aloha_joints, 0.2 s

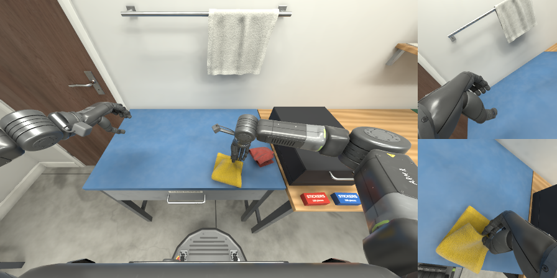R joints 76 36 -91 106 62 -83 87, 422 -112 234, -38 10 -92, 89 -23 -40, 0, tips 15 43 122, 22 56 126, 4 54 124, -12 49 122, -28 51 109. L joints 76 89 -77 125 56 -31 47, 459 312 424, 38 -24 -89, -89 15 -42, 46, tips 15 -16 125, 21 -77 126, 4 -78 126, -12 -78 122, -28 -80 110. Torso joints 340. Base. Head 0 48. Camera 76 2 772, 66 0 -75, 0 -100 0
[1.320, 1.556, -1.345, 2.190, 0.985, -0.539, 0.821, 0.48, 0.015, -0.016, 0.125, 0.021, -0.077, 0.126, 0.004, -0.078, 0.126, -0.012, -0.078, 0.122, -0.028, -0.080, 0.110, 1.330, 0.627, -1.597, 1.844, 1.085, -1.444, 1.518, 0.00, 0.015, 0.043, 0.122, 0.022, 0.056, 0.126, 0.004, 0.054, 0.124, -0.012, 0.049, 0.122, -0.028, 0.051, 0.109, 0.340, 0.000, 0.000, 0.000, -0.002, 0.838]

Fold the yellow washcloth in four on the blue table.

[1.320, 1.556, -1.345, 2.190, 0.986, -0.538, 0.820, 0.48, 0.015, -0.016, 0.125, 0.021, -0.078, 0.126, 0.004, -0.078, 0.126, -0.012, -0.078, 0.122, -0.028, -0.080, 0.110, 1.315, 0.609, -1.584, 1.742, 1.141, -1.415, 1.433, 0.00, 0.016, 0.054, 0.118, 0.020, 0.045, 0.122, 0.004, 0.052, 0.123, -0.012, 0.049, 0.122, -0.028, 0.051, 0.109, 0.340, 0.000, 0.000, 0.000, -0.002, 0.838]
